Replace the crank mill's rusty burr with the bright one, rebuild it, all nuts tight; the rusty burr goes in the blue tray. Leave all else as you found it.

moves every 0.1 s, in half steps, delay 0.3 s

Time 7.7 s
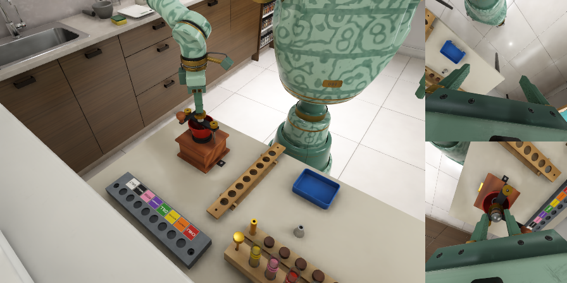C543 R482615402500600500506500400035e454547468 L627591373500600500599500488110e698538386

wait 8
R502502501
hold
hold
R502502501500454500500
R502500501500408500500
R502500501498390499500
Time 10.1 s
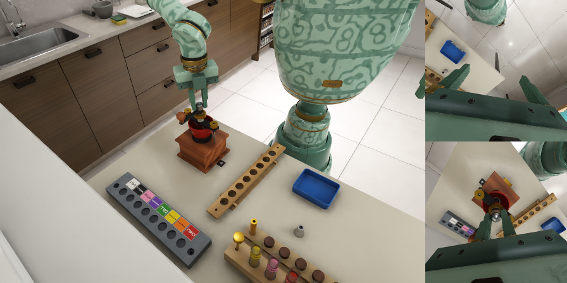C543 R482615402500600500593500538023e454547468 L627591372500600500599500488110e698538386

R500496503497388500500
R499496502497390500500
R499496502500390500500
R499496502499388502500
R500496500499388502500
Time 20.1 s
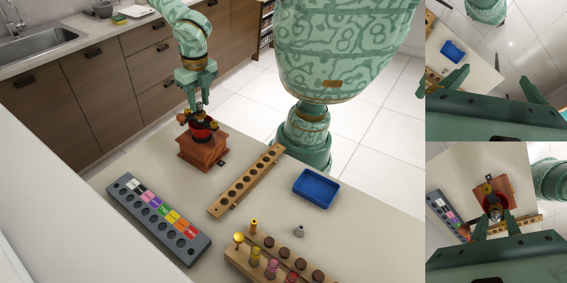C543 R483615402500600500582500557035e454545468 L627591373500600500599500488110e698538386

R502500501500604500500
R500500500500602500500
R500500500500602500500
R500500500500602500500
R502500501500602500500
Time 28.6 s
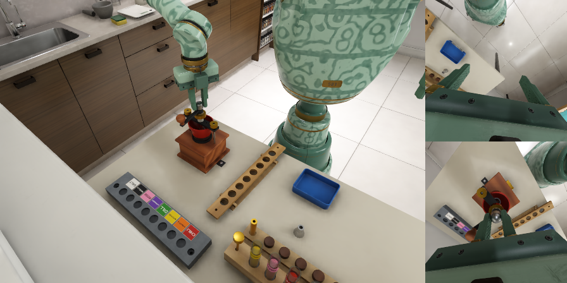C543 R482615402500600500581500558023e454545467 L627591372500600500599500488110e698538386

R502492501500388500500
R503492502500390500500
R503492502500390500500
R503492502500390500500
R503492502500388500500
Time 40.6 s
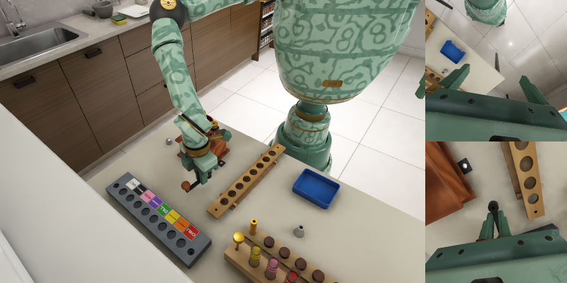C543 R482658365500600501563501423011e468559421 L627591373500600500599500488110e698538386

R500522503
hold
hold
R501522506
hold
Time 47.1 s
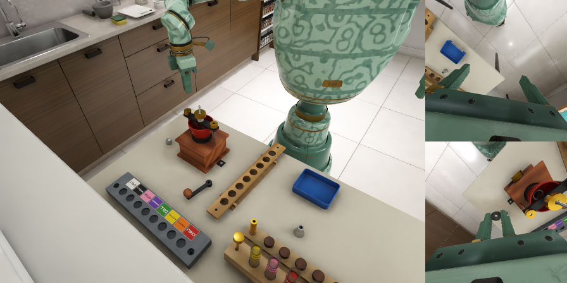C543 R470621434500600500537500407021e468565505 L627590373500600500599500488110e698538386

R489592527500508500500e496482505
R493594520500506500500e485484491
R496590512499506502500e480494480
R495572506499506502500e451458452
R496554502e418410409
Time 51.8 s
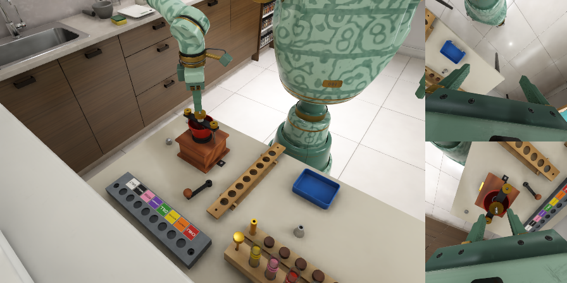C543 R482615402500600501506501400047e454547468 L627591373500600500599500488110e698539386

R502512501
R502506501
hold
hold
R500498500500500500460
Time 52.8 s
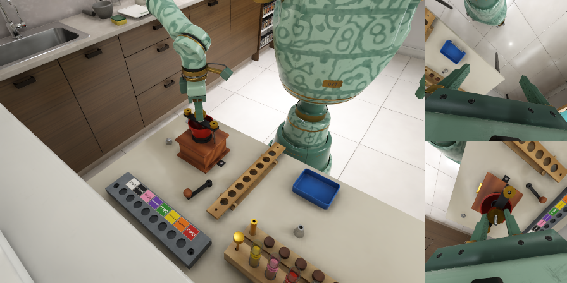C543 R482622402500600500506500400035e454549467 L627591372500600500599500488110e698539386

R499498502500454500500
R499498502500408500500
R500496503498390499500
R500496503497388500500
R500496503497388500500
R500494503497388500500
R500494503500390500500
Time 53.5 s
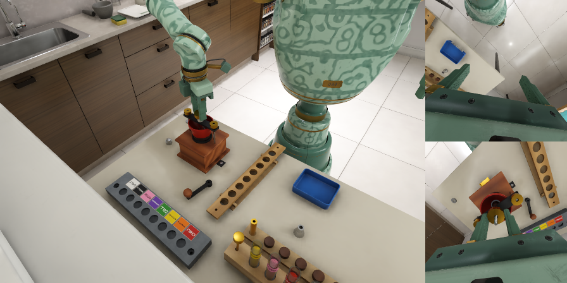C543 R482622402500600501565500424035e454549467 L627591372500600501599500488110e698539386

R499492504500390500500
R498492503500388500500
R498492503499388502500
R498492503497388500500
R498492503497388500500
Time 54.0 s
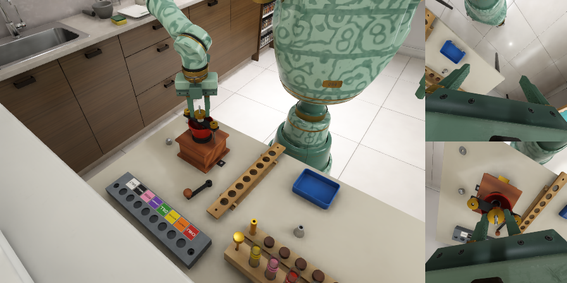C543 R482622402500600500598500517035e454549467 L627591372500600501599500488110e698539386

R498492503499388502500
R496492502499388502500
R496492502499388502500
R496494502498390503500
R496494502496390502500
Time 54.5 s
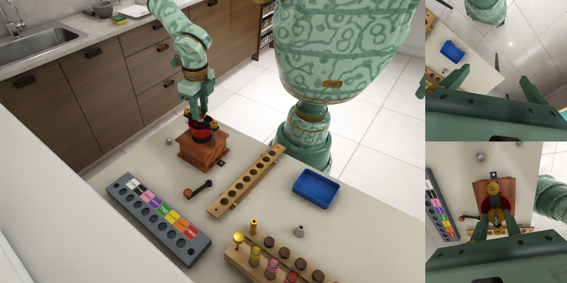C543 R483622402501600500544500590035e454548467 L627591372500600501599500488110e698538386

R496494502497388500500
R497494500497388500500
R497494500497388500500
R497494500496390499500
R497494500496390499500
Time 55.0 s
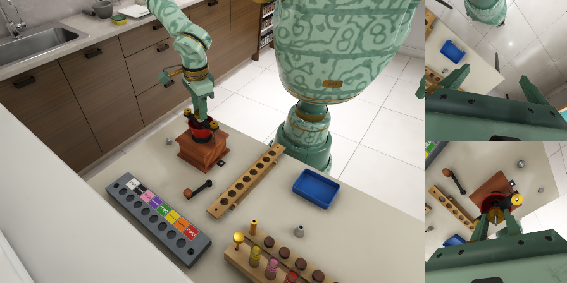C543 R483622402501600501436500577035e454549467 L627591372500600501599500488110e698539386

R497494500497388500500
R498494499497396500500
R498494499498436499500
R498494499498476499500
hold
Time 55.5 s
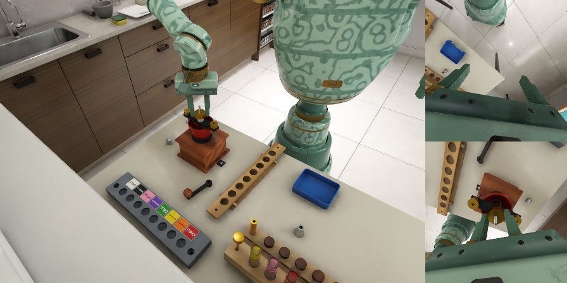C543 R482622402500600500400500494035e454548467 L627591372500600501599500488110e698539386

hold
R498494499500500500513
hold
R500494500498502499500
hold
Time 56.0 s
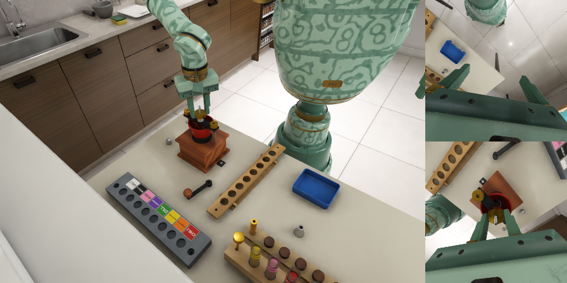C543 R482622402500600500406501465034e454548467 L627591373500600500599500488110e698539386

R500500503500508500500
R502500501500546500500
R500500500500588500500
R500500500501606498500
R500500500501610498500
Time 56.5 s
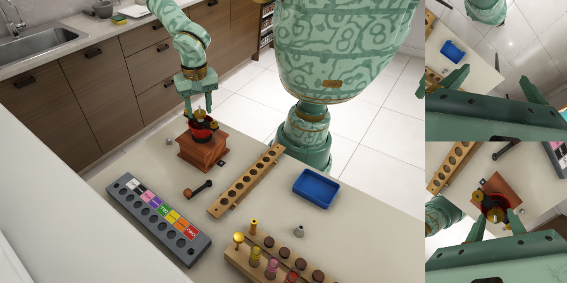C543 R482621402501600500404501472047e454548467 L627591373500600500599500488110e698539386

R500500500502610501500
R502500501502610501500
R502500501500612500500
R499500502500610500500
R499500502500610500500
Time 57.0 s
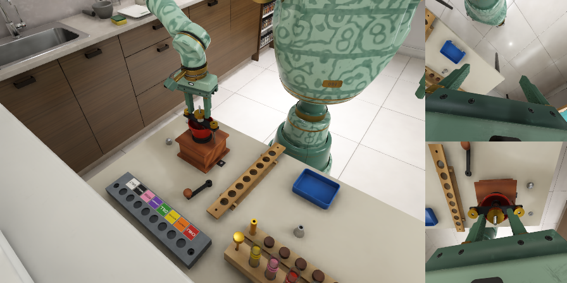C543 R482622402500600499418501557047e454548467 L627591373500600500599500488110e698539386

R500500500503610500500
R500500500503610500500
R500500500500612500500
R502500501500612500500
R500498503500610500500
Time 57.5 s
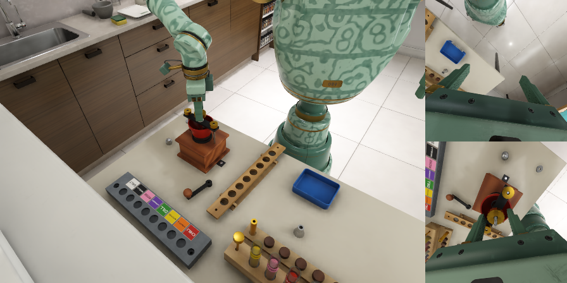C543 R482622402500600500518500598047e454548467 L627591373500600500599500488110e698539386

R499500502501610498500
R500500500501610498500
R500500500502610501500
R502500501502610501500
R502500501500612500500
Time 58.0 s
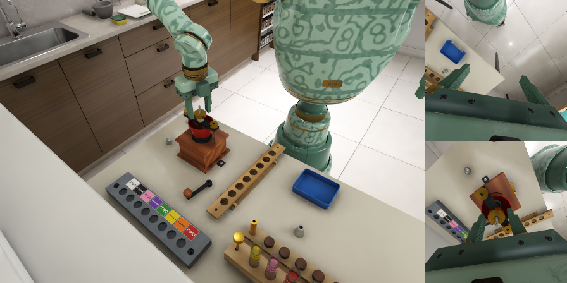C543 R482622402500600500595500533047e454548467 L627591373500600500599500488110e698539386

R502500501501610498500
R500500500501610498500
R500500500500610500500
R502498501500610500500
R502498501500602500460
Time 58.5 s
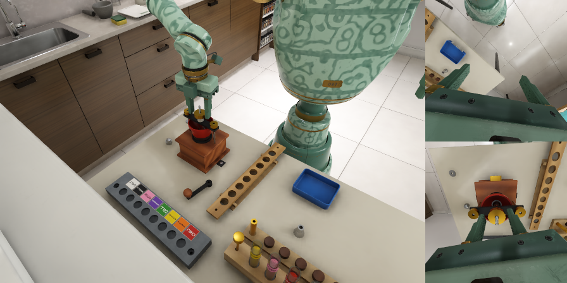C543 R482622402500600501576501435047e454548467 L627591373500600500599500488110e698539386

R502500501500566500460
R500500503500524500465
hold
R500500503500492500500
R500500503500452500500
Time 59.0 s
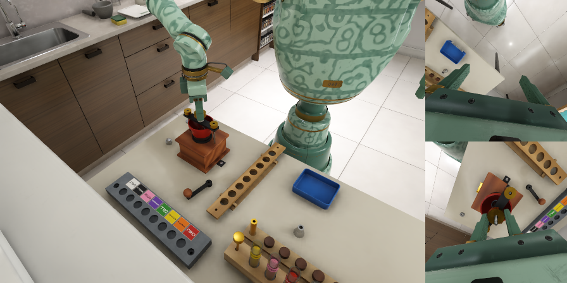C543 R482622402500600500507500400035e454548467 L627591372500600501599500488110e698539386

R500498503500410500500
R500498503500392500500
R500496503500388500500
R499496504500386500500
R499496504499388502500
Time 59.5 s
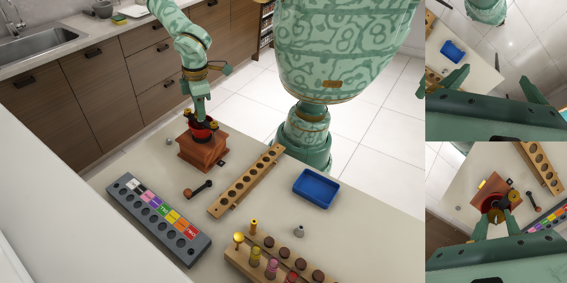C543 R482622402500600500538500407035e454548467 L627591372500600501599500488110e698539386

R499494504497386500500
R499494504500386500500
R498494503500386500500
R498494503500388500500
R498494503499386502500
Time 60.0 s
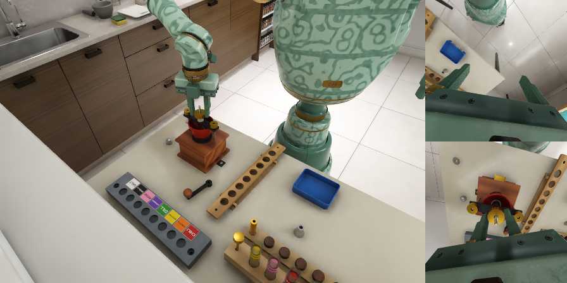C543 R482622402500600500599500485035e454548467 L627591372500600501599500488110e698539386

R498494503499386502500
R498494503499386502500
R498494503499388502500
R499494502499388502500
R499494502499386502500
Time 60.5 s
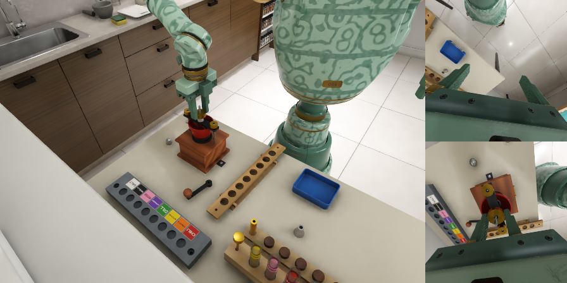C543 R482622402500600500554500584035e454548467 L627591372500600501599500488110e698539386

R499494502497388500500
R499494502497388500500
R499494502497386500500
R499494502497386500500
R499494502497386500500
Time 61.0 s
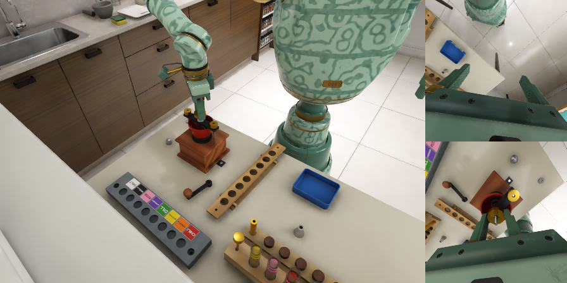C543 R482622402501600500464500593035e454548467 L627591372500600501599500488110e698539386

R499494502497388500500
R499494502498388499500
R499494502498394499500
R499494502498434499500
R499494502500474500500
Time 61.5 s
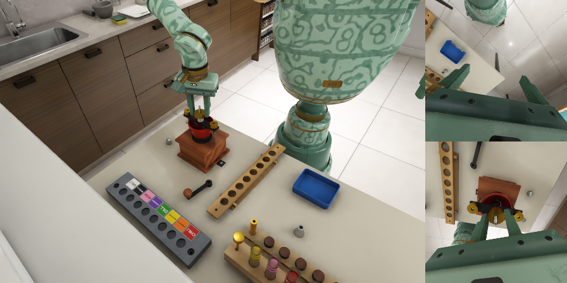C543 R482622402500600500401500516035e454548467 L627591372500600501599500488110e698539386

hold
hold
R499494502500498500512
hold
hold
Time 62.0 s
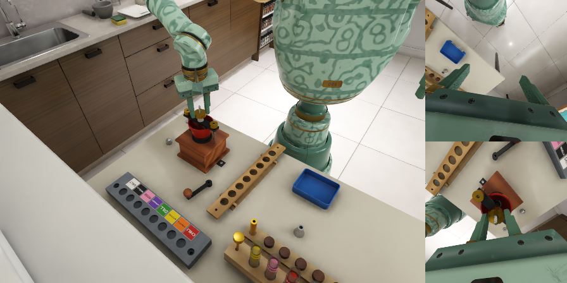C543 R482622402501600500406501466035e454548467 L627591372500600501599500488110e698539386

hold
R500500500500508500500
R502500501500546500500
R502500501500588500500
R500500500500606500500
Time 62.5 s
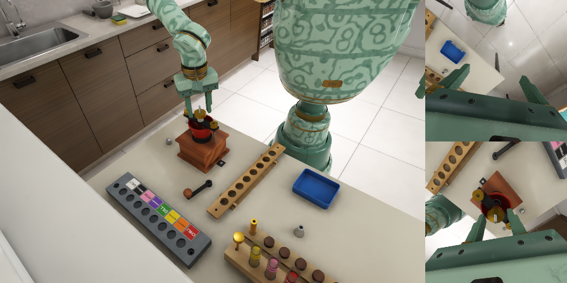C543 R482621402501600500406501467047e454548467 L627591373500600500599500488110e698539386

R500500500500610500500
R500500500500610500500
R502500501500610500500
R499500502500610500500
R499500502500610500500
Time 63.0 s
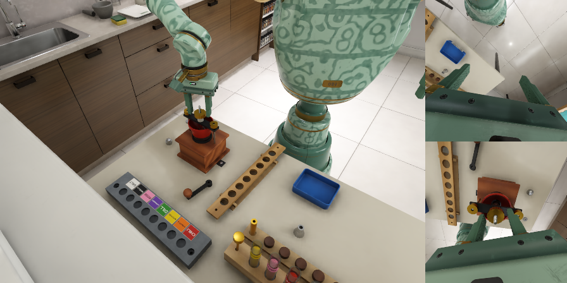C543 R482621402501600499413501549047e454547467 L627591373500600500599500488110e698539386

R500500500503610500500
R502500501503610500500
R500500500500612500500
R500500500500610500500
R500500500500610500500
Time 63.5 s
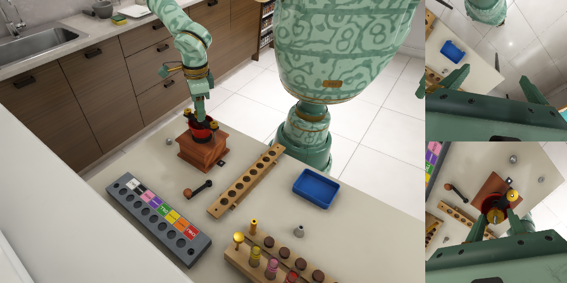C543 R482622402500600500498500600047e454548467 L627591373500600500599500488110e698539386

R499500502500610500500
R500500503500608500500
R502500501503610500500
R502500501501610498500
R500500500500610500500
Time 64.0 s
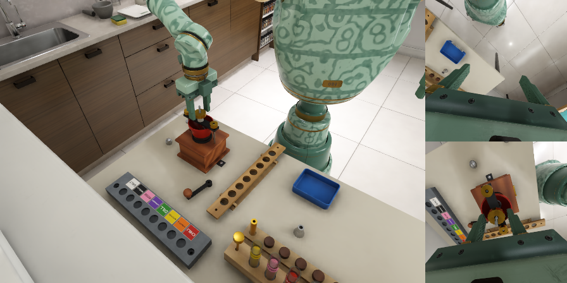C543 R482622402499600500586501552047e454548467 L627591373500600500599500488110e698539386

R500498500500610500500
R502498501500610500500
R502500501500610500500
R500500500501610498500
R500500500501610498500
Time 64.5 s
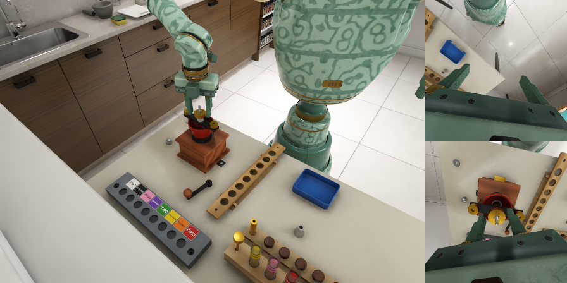C543 R482622402500600500588501452047e454548467 L627591373500600500599500488110e698539386

R502500501500602500460
R502500501500562500460
R500498500500522500460
R500500503500504500490
R500498503500492500490
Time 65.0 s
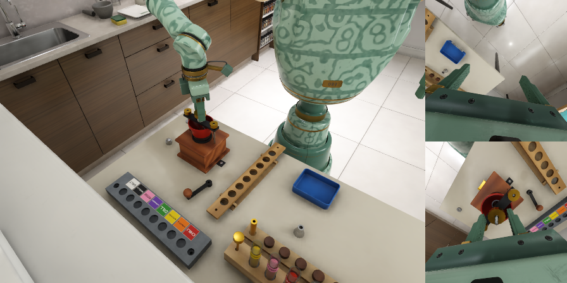C543 R482622402501600500510500400035e454548467 L627591373500600501599500488110e698539386

R500498503500452500490
R500498503500410500500
R500496503500392500500
R500496503499388502500
R500494503499388502500
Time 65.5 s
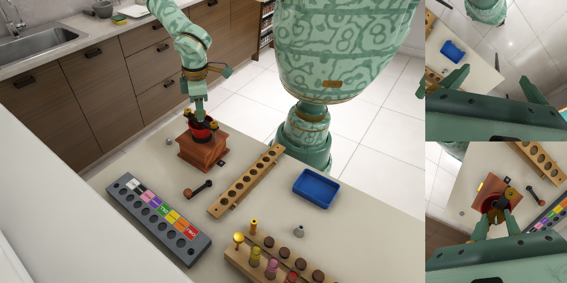C543 R482622402501600501520500402035e454548467 L627591372500600501599500488110e698539386

R500494503500386500500
R500494503500386500500
R499492502500386500500
R499492502500386500500
R499492502500388500500
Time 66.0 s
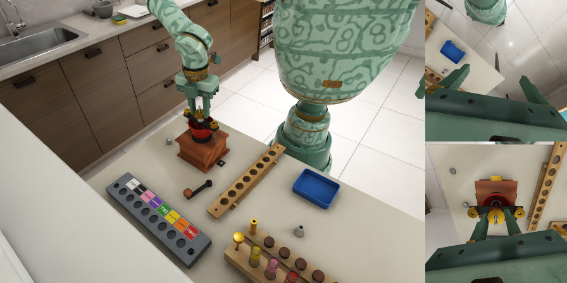C543 R482622402500600501597501476035e454548467 L627591372500600501599500488110e698539386

R499492502499388502500
R500492503499386502500
R500492503499386502500
R500492503500386500500
R500492503498386499500
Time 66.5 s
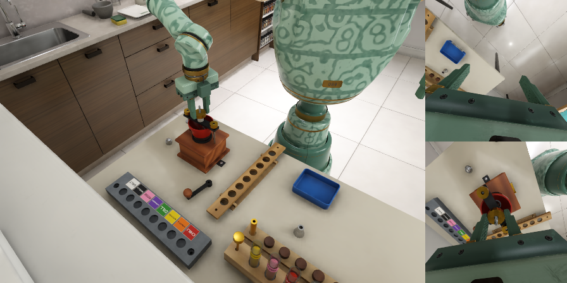C543 R482622402499600500577500564035e454548467 L627591372500600501599500488110e698538386

R500492503498388499500
R500492503499386502500
R500492503497386500500
R500492503497386500500
R500492503500388500500
